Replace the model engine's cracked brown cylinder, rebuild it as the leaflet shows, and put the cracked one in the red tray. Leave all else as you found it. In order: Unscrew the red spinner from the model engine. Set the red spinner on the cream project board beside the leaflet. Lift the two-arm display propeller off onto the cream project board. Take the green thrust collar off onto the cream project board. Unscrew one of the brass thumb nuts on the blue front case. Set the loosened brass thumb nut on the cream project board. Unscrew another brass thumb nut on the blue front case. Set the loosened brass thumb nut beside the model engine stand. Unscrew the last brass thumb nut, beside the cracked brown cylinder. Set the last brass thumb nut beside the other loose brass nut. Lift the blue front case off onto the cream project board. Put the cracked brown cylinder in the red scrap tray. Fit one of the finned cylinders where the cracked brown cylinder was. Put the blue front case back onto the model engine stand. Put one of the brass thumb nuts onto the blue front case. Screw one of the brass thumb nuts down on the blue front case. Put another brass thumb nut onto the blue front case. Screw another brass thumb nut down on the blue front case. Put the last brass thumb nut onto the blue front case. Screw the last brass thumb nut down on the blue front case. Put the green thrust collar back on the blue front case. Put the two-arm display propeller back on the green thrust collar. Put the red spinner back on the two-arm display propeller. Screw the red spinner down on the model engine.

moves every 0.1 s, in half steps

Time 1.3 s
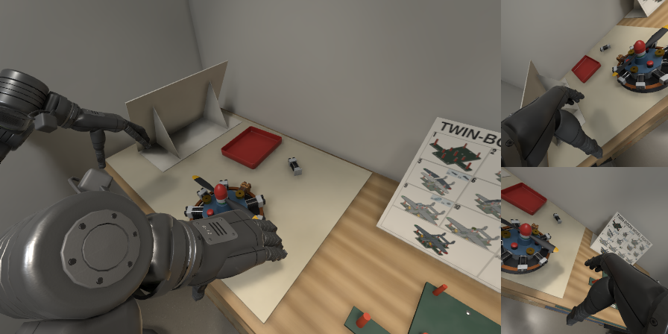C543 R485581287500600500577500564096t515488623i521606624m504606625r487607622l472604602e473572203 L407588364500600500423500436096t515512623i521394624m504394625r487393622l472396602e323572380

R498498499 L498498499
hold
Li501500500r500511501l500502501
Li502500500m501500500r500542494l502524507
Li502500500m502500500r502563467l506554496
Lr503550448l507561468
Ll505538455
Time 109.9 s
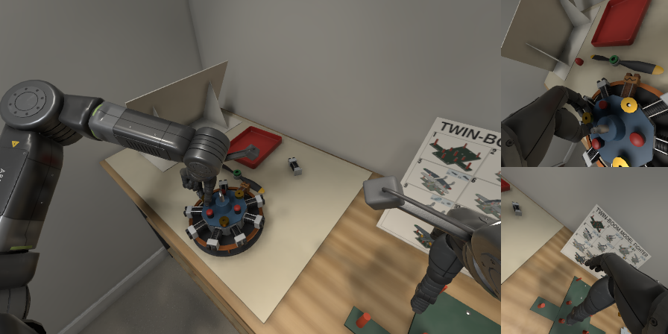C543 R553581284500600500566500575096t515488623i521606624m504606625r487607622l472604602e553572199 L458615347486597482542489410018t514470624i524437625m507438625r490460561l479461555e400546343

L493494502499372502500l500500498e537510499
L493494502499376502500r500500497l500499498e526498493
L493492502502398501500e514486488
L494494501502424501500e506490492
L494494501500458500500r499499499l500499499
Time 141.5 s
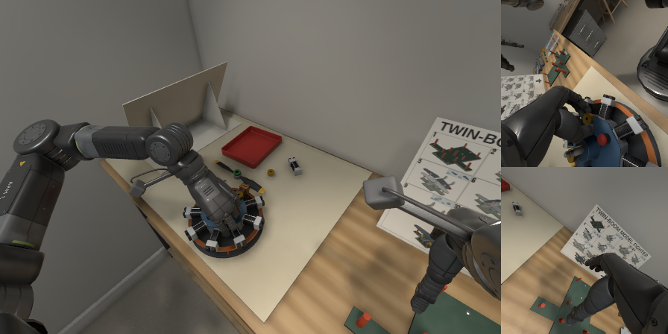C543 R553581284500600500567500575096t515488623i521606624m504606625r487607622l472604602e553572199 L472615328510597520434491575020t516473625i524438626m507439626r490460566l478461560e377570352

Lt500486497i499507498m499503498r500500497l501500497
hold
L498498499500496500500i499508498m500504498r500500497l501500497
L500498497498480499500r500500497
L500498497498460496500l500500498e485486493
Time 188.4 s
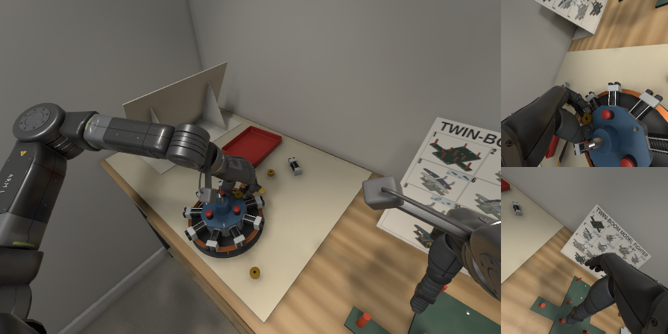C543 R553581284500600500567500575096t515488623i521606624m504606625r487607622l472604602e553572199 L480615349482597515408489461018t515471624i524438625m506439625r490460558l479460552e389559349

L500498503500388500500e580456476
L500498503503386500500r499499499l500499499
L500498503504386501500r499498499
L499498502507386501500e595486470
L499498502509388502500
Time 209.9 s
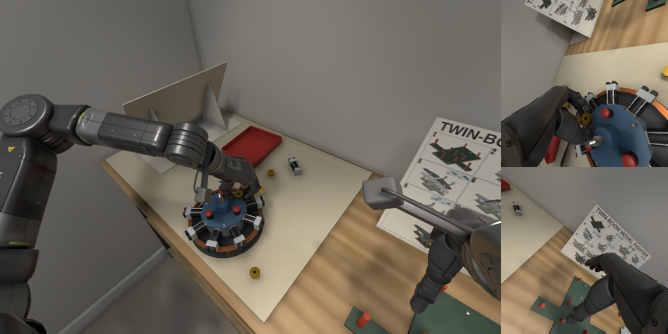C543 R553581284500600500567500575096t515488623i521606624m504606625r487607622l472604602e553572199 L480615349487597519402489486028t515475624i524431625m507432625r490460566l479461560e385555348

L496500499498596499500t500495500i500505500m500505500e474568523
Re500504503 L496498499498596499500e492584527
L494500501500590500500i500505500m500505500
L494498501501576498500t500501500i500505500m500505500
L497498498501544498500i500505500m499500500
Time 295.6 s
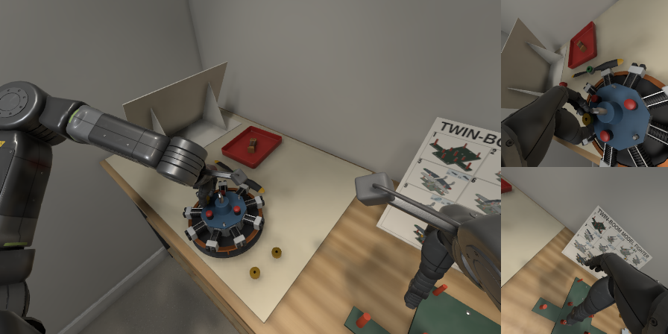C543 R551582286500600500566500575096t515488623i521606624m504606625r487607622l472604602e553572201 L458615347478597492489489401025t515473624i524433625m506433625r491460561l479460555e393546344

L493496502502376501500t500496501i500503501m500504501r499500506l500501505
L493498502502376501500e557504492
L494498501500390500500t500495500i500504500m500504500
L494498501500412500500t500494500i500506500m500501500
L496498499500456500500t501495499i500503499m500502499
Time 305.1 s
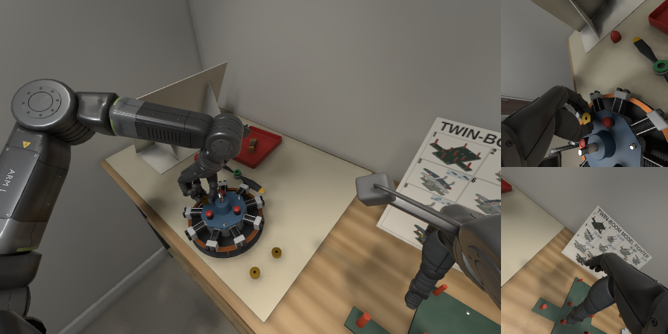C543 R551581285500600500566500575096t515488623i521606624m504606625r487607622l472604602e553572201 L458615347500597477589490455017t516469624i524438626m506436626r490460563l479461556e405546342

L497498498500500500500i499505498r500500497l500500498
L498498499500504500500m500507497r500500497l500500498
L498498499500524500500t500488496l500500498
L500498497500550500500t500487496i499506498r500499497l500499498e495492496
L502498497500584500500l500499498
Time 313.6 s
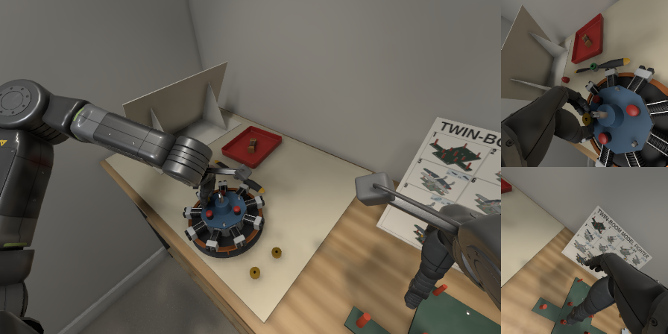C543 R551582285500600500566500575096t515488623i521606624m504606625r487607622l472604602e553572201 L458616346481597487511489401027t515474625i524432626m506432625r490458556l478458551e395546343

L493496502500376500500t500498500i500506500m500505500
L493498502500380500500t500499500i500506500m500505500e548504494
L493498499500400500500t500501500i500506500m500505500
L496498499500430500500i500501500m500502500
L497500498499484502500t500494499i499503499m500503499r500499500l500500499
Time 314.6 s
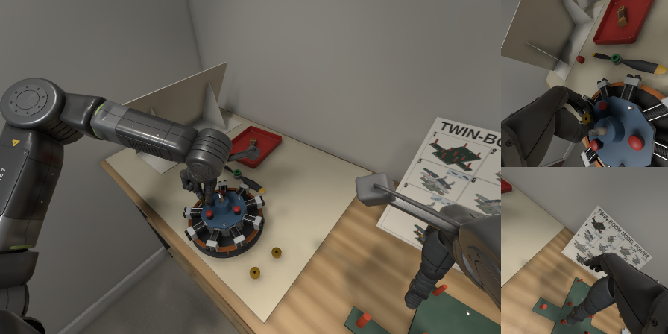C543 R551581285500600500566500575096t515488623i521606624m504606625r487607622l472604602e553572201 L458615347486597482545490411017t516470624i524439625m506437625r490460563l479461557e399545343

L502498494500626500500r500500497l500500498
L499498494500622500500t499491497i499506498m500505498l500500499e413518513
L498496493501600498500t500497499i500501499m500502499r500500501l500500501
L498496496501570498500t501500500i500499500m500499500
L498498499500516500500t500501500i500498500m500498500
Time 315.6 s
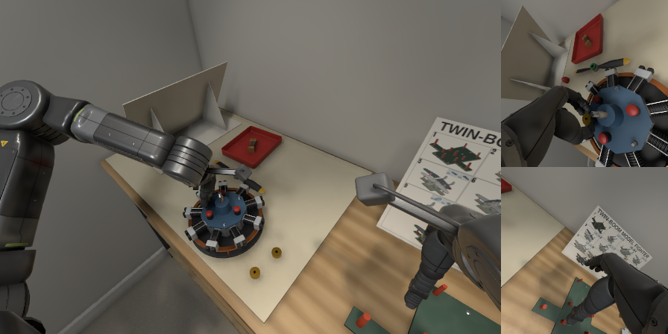C543 R551582286500600500566500575096t515488623i521606624m504606625r487607622l472604602e553572201 L458615346479597490499490401026t517474624i524434625m506433625r491460562l479461555e395546343

L493498502500376500500t498495500i499505500m500505500e561498490
L492498501499378502500i500505500
L494498501500400503500t499499500i500500499m500505500l500500501
L494498501500430500500t501498499i500502499m500501499
L496498499500486500500t502492498i499504499m500503498r500500498l500500499
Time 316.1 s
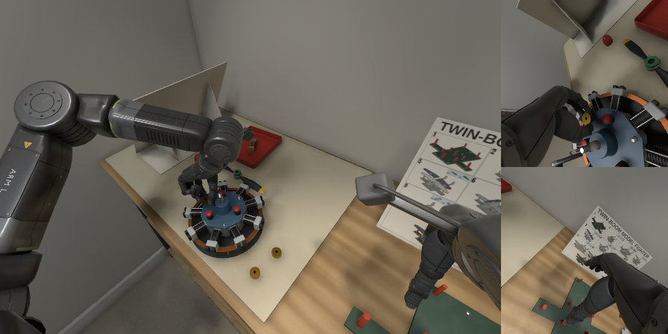C543 R552582286500600500566500575096t515488623i521606624m504606625r487607622l472604602e553572201 L458615347497597477585490448020t514471624i524437625m506437626r490460566l478461560e405547342

L500498497500536500500t502487496i499507498m500506497r500500497l501500497
L502498497501582498500t502485496i499507498e484490498
L502498497501608498500t500491498i499505499m500504499r500500497l501499497
L502498497500624500500r500500497e451492504
L501498496500624500500t500490497i499506498m500505498l500500498
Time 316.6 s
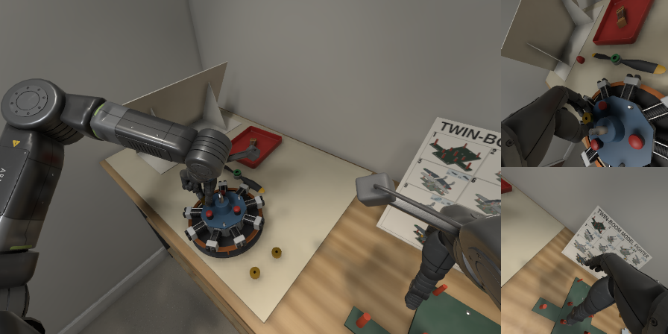C543 R551581285500600500566500575096t515488623i521606624m504606625r487607622l472604602e553572201 L458615346484597483534490407018t516470624i524438625m506437625r490460562l479460556e399546343

L501498496500626500500t500488497m500506498r500500497l500500498
L499498494500620500500t500491498i499505499m500504499e415522514
L499498494500600500500t500497500i500501500m500501500r500499500l501500500
L498498496500568500500t500501500i500499500m500499500r500500502l500500501
L498498499500516500500i500498500m500498500
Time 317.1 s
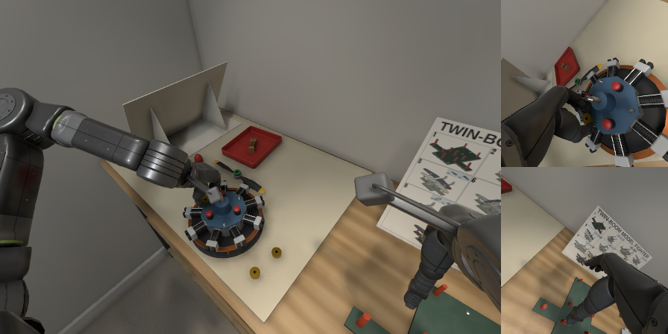C543 R551581286500600500566500575096t515488623i521606624m504606625r487607622l472604602e553572201 L458615346477597503446490416019t516471625i524437625m506437625r490460561l479460554e381550346

L499500502498464499500t500502500i500498500m500497500l500500501e528484494
L499500502498418499500t499502500i500497500m500497500
L498498503500392500500t500503500i500497500m500497500
L498498503502378501500t500502500i500497500r500500501l501500501e587484487
L496498505502376501500t499495500i500503500m500503500r500500504l501501504
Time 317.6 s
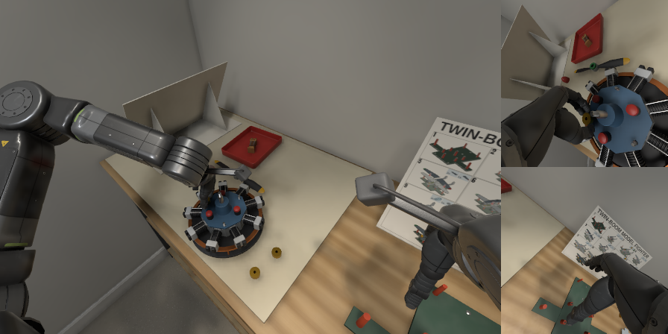C543 R551581285500600500566500575096t515488623i521606624m504606625r487607622l472604602e553572201 L458616346479597490499489401026t516474625i524434625m506433625r490460562l478460555e395546344

L493498502500376500500t499494500i500505500m500505500e561498490
L492498501500380500500t499494500i500505500m500505500
L493496502500400500500t500499500m500501500l500500501
L494498501500426500500t502494498i499503499m500502499
L496498499500460500500t503488496i499505498m500504498r500499498l500500498
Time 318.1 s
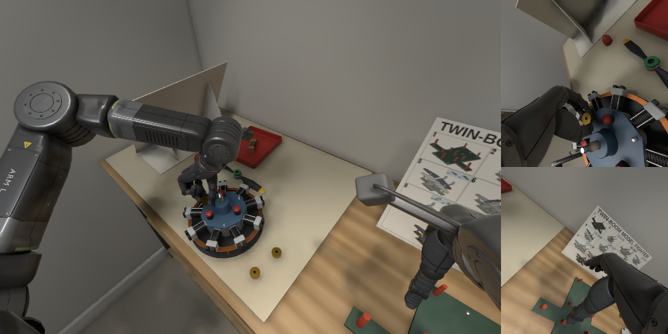C543 R551581285500600500566500575096t515488623i521606624m504606625r487607622l472604602e553572201 L458615347498597477585489449020t514471625i524437626m506436626r490460566l479461559e405547343

Lr500500497
Lr500500497l501500497
Li499505499r500500497
L497498500500500500500r500500497l501499498
L497498500500512500500r500500497l500499498
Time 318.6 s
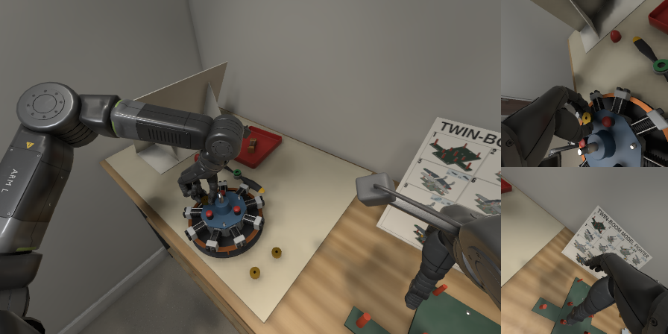C543 R551581285500600500566500575096t515488623i521606624m504606625r487607622l472604602e553572201 L458615346499597477589490455018t515470624i524437625m507437625r490460561l479461556e405548343

L500498500500536500500e498492496
L500498500500568500500r500499497l500500498
L501498498500598500500
L501498498500616500500i499506498r500499498l500499498e456492504
L502498497498624499500
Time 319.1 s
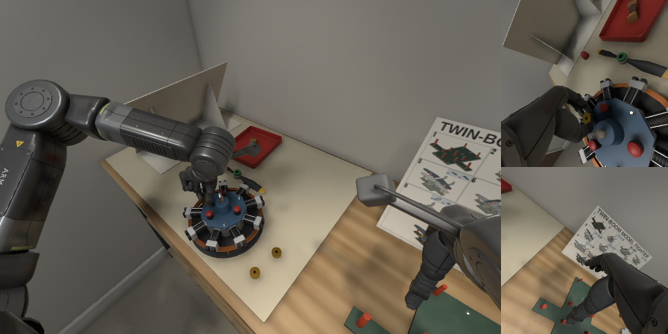C543 R552582285500600500566500575096t515488623i521606624m504606625r487607622l472604602e553572201 L458616346485597482544490411018t516470624i524437626m506437625r490459558l479460553e400546343

L501498496498624499500t501487497i499507498m500504499r500499499l500499498
L501498496498624499500t501485496m500505498l500499499e416520516
L499498494501612498500t501492498i499504499m500502499
L499496494501588498500t500500499i500499500m500499500r500501500l500500501
L500498497t500501500
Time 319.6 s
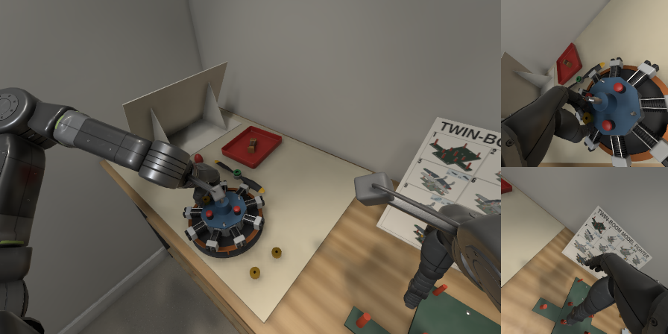C543 R551581286500600500566500575096t515488623i521606624m504606625r487607622l472604602e553572201 L458615346477597502450490414019t516471624i524436626m506437625r490459557l478458551e381551346

L500498500500490500500t500502500i500499500m500498500e508490496
L499498502500440500500t500502500i500498500m500497500e549474490
L499498502500402500500t500502500i500497500m500497500
L498498503500382500500t500502500m500498500e587480487
L496498505500376500500t500501500i500498500m500498500r500500502l500500502
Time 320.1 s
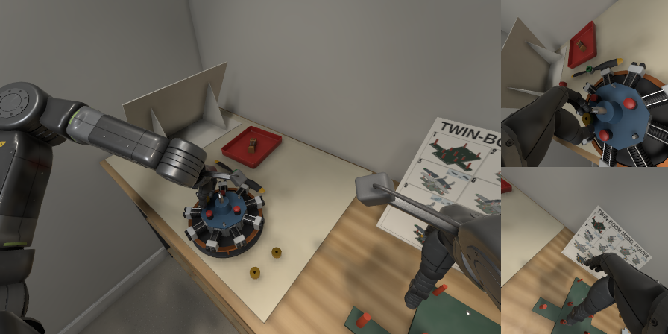C543 R552582285500600500566500575096t515488623i521606624m504606625r487607622l472604602e553572201 L458616346480597490500490401026t516474624i524433625m506434625r490459557l478459552e393547344

L495498503500376500500t499495500i500505500m500505500r500500509l501502508e570496489
L493498502499376502500m500505500
L493498502499388502500i500506500
L493498499500410500500t500501500i500506500m499500500
L496498499502458501500t501495499i499502499m500503499l500500499
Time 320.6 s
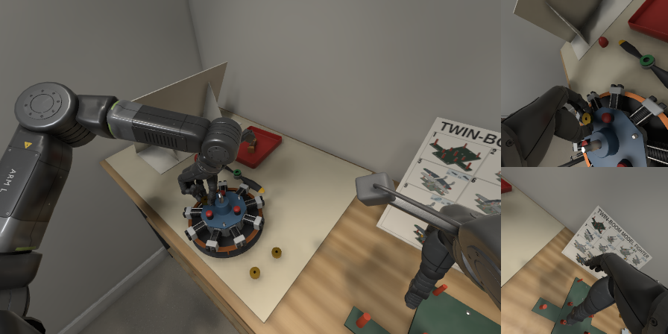C543 R552581286500600500566500575096t515488623i521606624m504606625r487607622l472604602e553572201 L458615347497597477583489445020t514472625i524438626m506436626r490459566l479461560e404548343

L498498499500512500500t502489497i499504498m500506498r500500497l500500497e505496497
L501500496500560500500t502485496i498505498m500507497
L501498496500596500500t502490497i499504499m500505498l501500497
L502498497500616500500t500491498r500500497e459492503
L502498497500624500500t499490497i499506498l501499498
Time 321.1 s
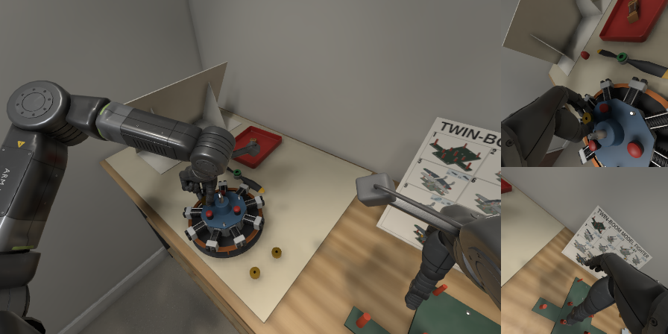C543 R551581285500600500566500575096t515488623i521606624m504606625r487607622l472604602e553572201 L458616346485597481544490411017t517470624i524438626m506437625r491460562l479461556e400546343

L501498496501626498500t499488497i499507498m500506498r499500497l500500498
L499498494500624500500t499487496m500507497r499500497l500500498e415516514
L499498494500612500500t500493498i499503499m500503499r500500499l500500499
L498498496500588500500t501500500i500499500m500499500r501500502l500500501
Lt500501500i500499500r501500502
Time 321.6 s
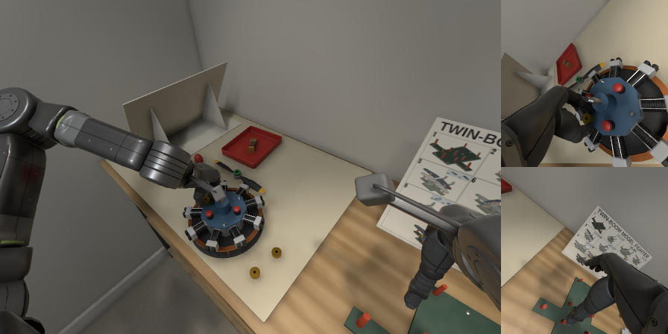C543 R551581285500600500566500575096t515488623i521606624m504606625r487607622l472604602e553572201 L458615346477597502449490414019t517471624i524437626m506437625r491460560l479460554e381551346

L498498499500490500500t500501500i500498500m500498500r500500501
L499498502500438500500t499502500i500498500m500498500e550476491
L499498504500400500500t499503500i500497500m500497500
L499498504500382500500i500497500m500497500e585476486
L498498503500378500500t500502500
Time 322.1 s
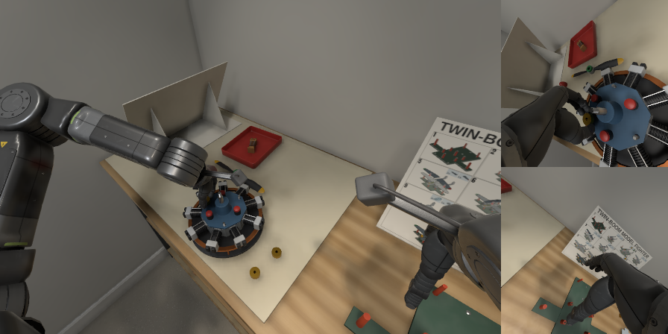C543 R552581285500600500566500575096t515488623i521606624m504606625r487607622l472604602e553572201 L458616347479597490500489401026t516474624i524434626m507433625r491460561l479460555e393547344

L493498502500376500500t499494500i500506500m500505500r499500505l500501504e567496489
L492500501500376500500t499495500i500506500
L493498502502388501500t499495500i500506500m500506500
L494498501502412501500t499500500i500501500e524506499
Lt501494499i499504499m500503499
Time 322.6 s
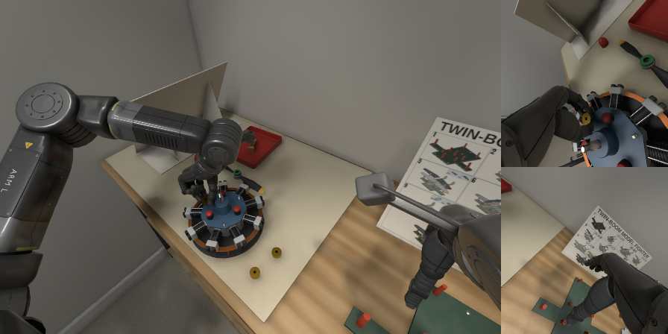C543 R551581286500600500566500575096t515488623i521606624m504606625r487607622l472604602e553572201 L458616347496597477583490445019t515472625i524438626m507437626r490460566l478461559e405548343

L498498499500510500500t502488497i499505498m499505497r500500497l501499498
L500498497498562499500t502484495i499507497m499508496
L502498497498598499500t501489497i499505499m499505498r500500497l501499497
L502498497500616500500i499505499m500505498r500500497e460490502
L501496496501624498500t499489497i499507498l500500498
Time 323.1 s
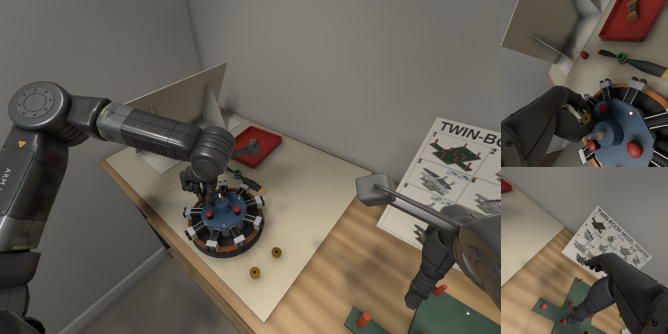C543 R551581285500600500566500575096t515488623i521606624m504606625r487607622l472604602e553572201 L458616347486597481544489411017t517470624i524438626m506438625r490460562l479460556e400547343

L499498494501626498500t499487496m500506497r500500497l500500498
L499498494500624500500m500507497l500500498e418518514
L499498494500612500500t499493498i499504499m500503499r500500499l500500499
L498496496500588500500t501500500i500499500m500500501r500500501l500500501
Lt500501500m500499500
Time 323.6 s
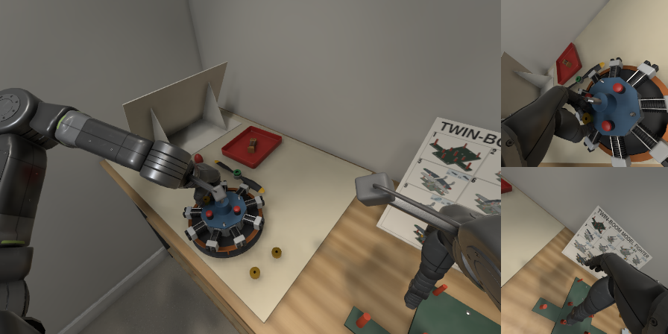C543 R551581285500600500566500575096t515488623i521606624m504606625r487607622l472604602e553572201 L458616346476597502450489414018t517471624i524438626m506437626r490460560l478460554e382551346

L498498499501490498500t500501500i500498500m500498500
L499498502500440500500t499502500i500498500m500497500r500500501e549478493
L499498504500402500500t499503500i500497500m500497500
L499498504500384500500t499504500i499495500m500496500r500500502l501500502e585476486
L496500502500376500500r500500502l500500502
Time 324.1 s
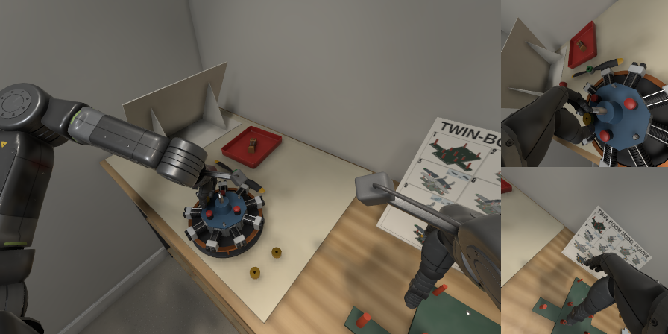C543 R551581285500600500566500575096t515488623i521606624m504606625r487607622l472604602e553572201 L458616346479597490499489401026t517474625i524433626m506433626r490460562l478460556e393547345

L495498503500376500500t498494500i500506500m500506500r500500504l501501504e567496489
L493498502500374500500t499494500i500506500m500506500
L493498502502390501500t499494500i500507500m500506500
L494498501500412500500t500499499i500503499m500502499e525504497
L496498499500444500500t502493498i499505498m500504498r500500499l500500499e515490491
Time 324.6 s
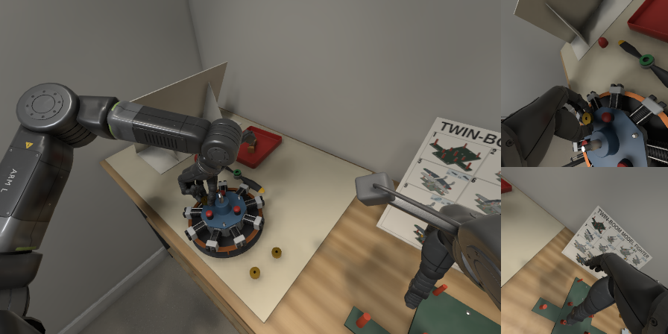C543 R551581286500600500566500575096t515488623i521606624m504606625r487607622l472604602e553572201 L458616347496597477582490444020t514472625i524437626m506437626r490460566l479461559e404548343

L496498499500472500500t503488497i499506498m500505498r500500497l500500497
Lm500505498l501500497
Lr500500497
Lr500500497l501499497
L498498499500506500500
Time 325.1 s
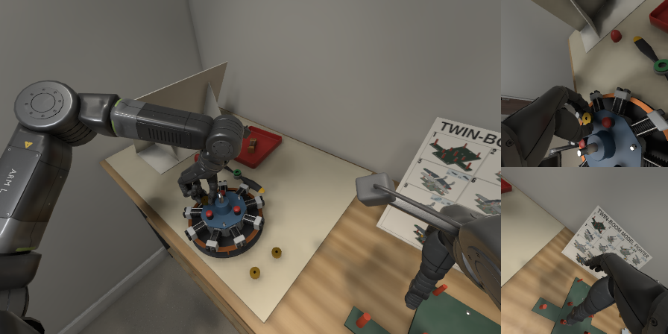C543 R551581285500600500566500575096t515488623i521606624m504606625r487607622l472604602e553572201 L458616347499597477589490455018t515471624i524438626m507438625r490460562l479461556e405547342

L500498500500524500500r500500497l500500498
L500498500501550498500r500499497l500500498
L501498498501584498500
L504498498500608500500e466490501
L502498497500622500500i498507498r500499498l500499499
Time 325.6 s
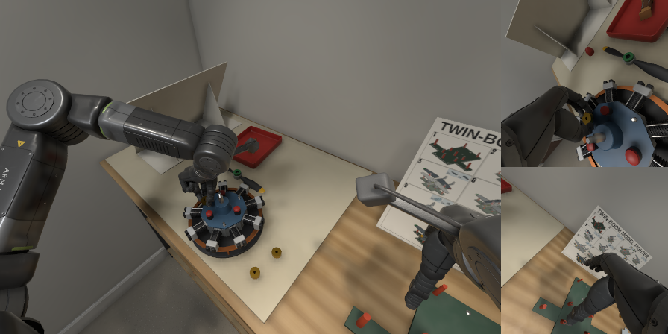C543 R551581285500600500566500575096t515488623i521606624m504606625r487607622l472604602e553572201 L458616346488597480553490416018t515470624i524437626m506438625r490459558l479460553e402546342

L504498495500624500500t501487496i498508498m499505498
L501498496498624499500t502486496l500499499e423514513
L499498494500620500500t501489497i499507498m500504498
L499496494500600500500t500496499i500502499m501501499
L498498496500570500500t499501500i500499500m501499500r500500501l500501501e444520507
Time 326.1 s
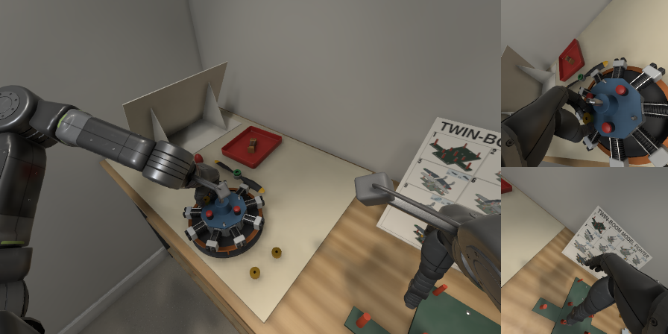C543 R551581286500600500566500575096t515488623i521606624m504606625r487607622l472604602e553572201 L458616346477597501455490411018t517470624i524437626m506438625r491459557l478459551e383549345

L500498497500518500500t499502500i500499500m500498500
L500498500500472500500t499502500i500498500m500497500
L500498500500430500500t499502500i500498500m500497500
L498498503500406500500t500504500i500496500m500496500e573476489
L498498503500394500500
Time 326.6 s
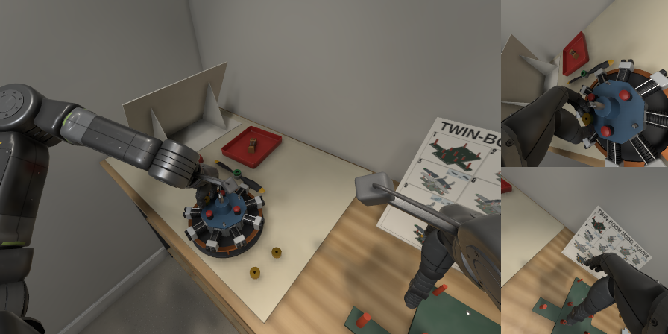C543 R551581286500600500566500575096t515488623i521606624m504606625r487607622l472604602e553572201 L458616346478597494482490402025t515474625i524433626m506434625r491459558l478460552e389547344

L496498505500394500500t500495500i500506499m500503500r499501508l501501507
L495498503500392500500m500505500e561496490
L493498502500396500500t499494500i500507500m500505500
L494496501502414501500t500499500i499500500m500505500r500500502
L496498499500440500500t501496499i499502499m500502499
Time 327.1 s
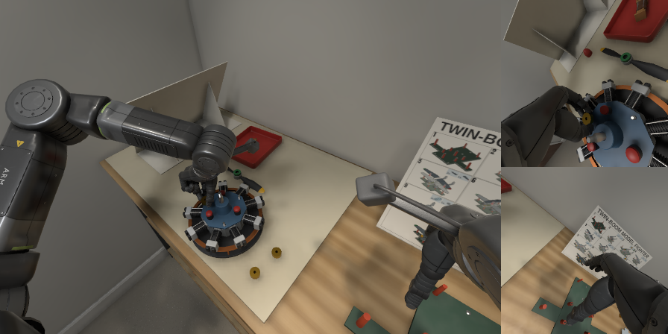C543 R552582286500600500566500575096t515488623i521606624m504606625r487607622l472604602e553572201 L458615347491597479564490424020t514472625i524438626m506437626r490460566l479461559e403546343

L498498499500486500500t501490497i499504498m500504498r500500499l500500499
L500498497500532500500t502486496i499507498m499507497r500500497l500500497
L501498496500570500500t502485496i499507498m499508497l501500497e478490498
L501498496500594500500t500486496r500500497
L501498496500606500500t498489497m500506497r500500497l501499497
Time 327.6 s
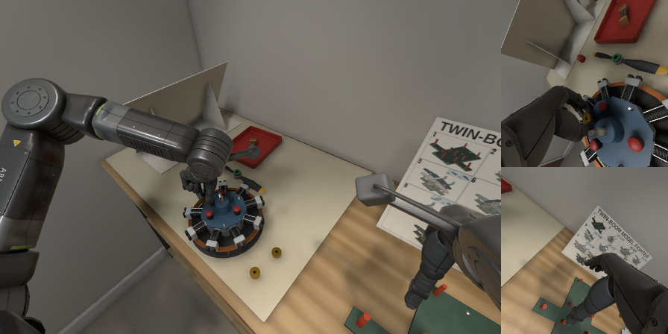C543 R551581285500600500566500575096t515488623i521606624m504606625r487607622l472604602e553572201 L458616346484597483538490408017t517469624i524438625m506438625r490460563l479461557e399545343

L501498496500606500500t498487496m500507497e437508512
L499498494500606500500i499508498r500500497l500500498
L498498496501604498500t497491497i499505498m500505498r500499497l500500498e422520512
L498498496501586498500t496490497i499506498l500500498
L497498498500564500500t494489497i499507498r500499498l500499498
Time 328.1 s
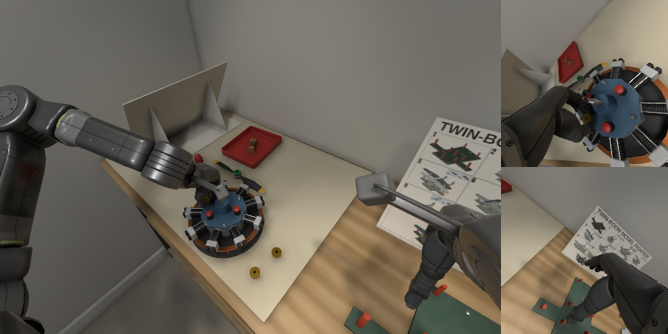C543 R551581285500600500566500575096t515488623i521606624m504606625r487607622l472604602e553572201 L458615346477597500459490409017t519470624i523438625m506438625r490460558l479460553e383549345

L496498499500536500500t493487496m500506497r500499498
L497498500t493486496i499507498l500499499
Lr500499499l500499499
Lm501505498r500498499
hold
Lt497493498i500504499m500503499r499500500
Lt500500499i499500500m499500500r500501500
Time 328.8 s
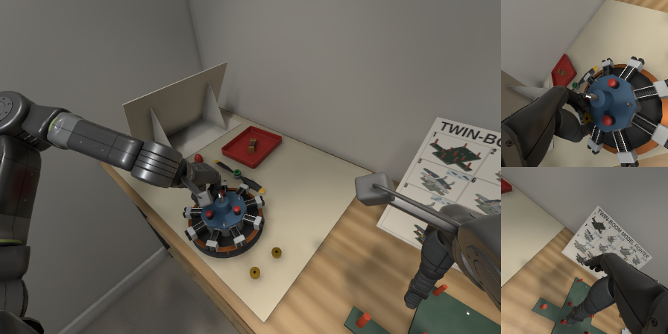C543 R551581286500600500566500575096t515488623i521606624m504606625r487607622l472604602e553572201 L458615346478597505440490420017t516470624i524438625m506439625r490457556l478459551e378551346

Lt500501500i500499500m499499500
Lt500501500i500498500m500498500r500501500
Lt500501500i500498500m500497500
Lt500502500i500497500m500497500
Lt500503500i500497500m500497500
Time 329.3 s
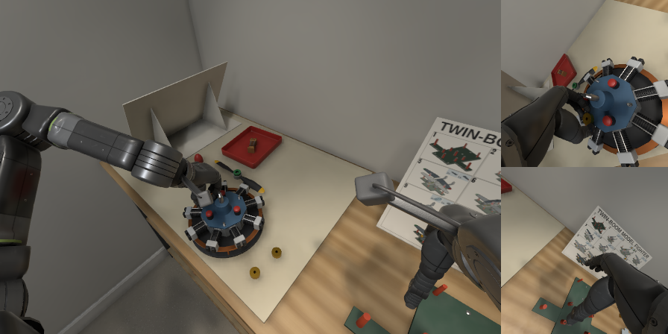C543 R551581286500600500566500575096t515488623i521606624m504606625r487607622l472604602e553572201 L458615346477597505440490421024t517473624i524435625m505435625r490459556l478459551e378551346

Lt499502500i500497500m500497500r500500502l500501501
Lm501498500r500501504l500501504
Lt499500500m501498500r500499505l500501503
L498498499500488500500i500499500r500501506
L499498502500464500500l501500502
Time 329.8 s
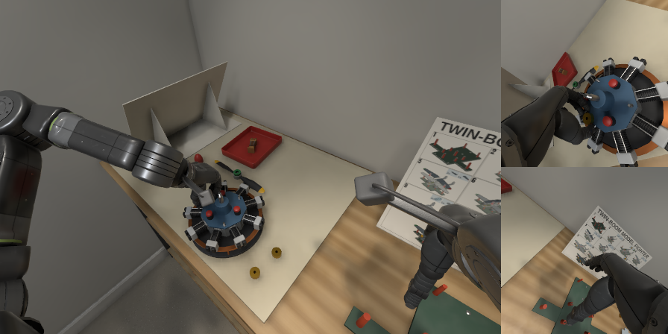C543 R551581286500600500566500575096t515488623i521606624m504606625r487607622l472604602e553572201 L458615346477597504445490417028t516475624i524432625m506432625r490459563l478460554e379551346

L499500502500434500500l500500503e556474491
L499498502500406500500r500500502
L498496503500388500500t499500500l500500502
L498498503500380500500l501500502e581488488
L495498503500378500500t499495500i500505500m500505500r500500501l501501503
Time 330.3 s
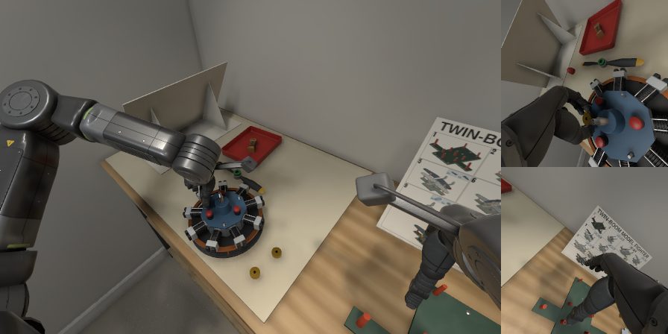C543 R552581285500600500566500575096t515488623i521606624m504606625r487607622l472604602e553572201 L458616347483597484529490405028t515475624i524432625m506432625r490460565l478460558e396546344

L493498502500380500500e556500491
L493498502500394500500t500495500i500505500m500505500
L496498502500414500500t501500500i500505500m500505500
L497498500500458500500t501499500i500501500m500501500
L498498499500510500500t501493498i499502499m500503498r500500499l500500499
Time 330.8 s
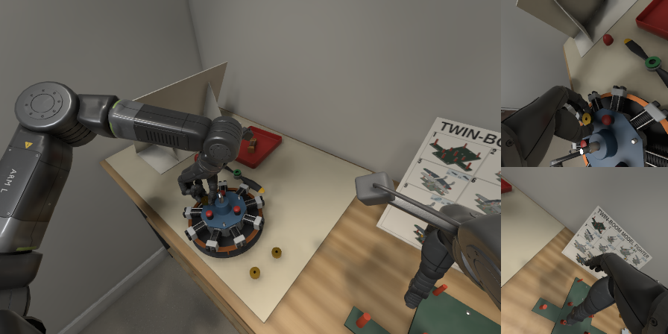C543 R551581286500600500566500575096t515488623i521606624m504606625r487607622l472604602e553572201 L458616347497597477583490445020t515472625i524438626m506437626r490460566l479461560e404547343

L500498497500560500500t501487496i499504498m500505497r500500497l500500497
L501498496500596500500t501485495i499506498m500507497l501500497e474490500
L502498497500614500500r500500497
L501498496501620498500t497488496r500500497l501499497
L499498494501622498500t494489497i499507498e430508511
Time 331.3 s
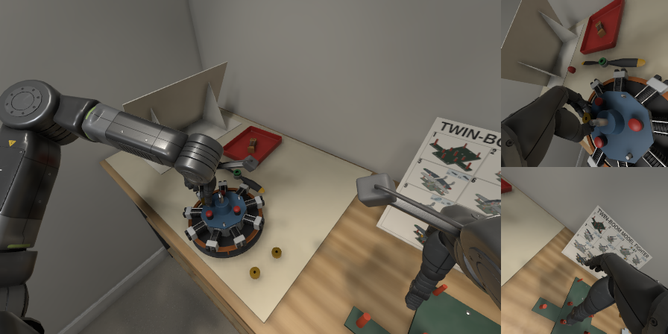C543 R552581285500600500566500575096t515488623i521606624m504606625r487607622l472604602e553572200 L458616346480597488511490401015t522468623i524438625m506438625r490460561l479460555e397546344

L499498494500622500500t491489497r500500497l500500498
L498498496500610500500t489490497r500500497l500500498e417522511
L495500496500588500500
L491498498501558498500t488491497i499504499m500507497r500499498l500499498
hold
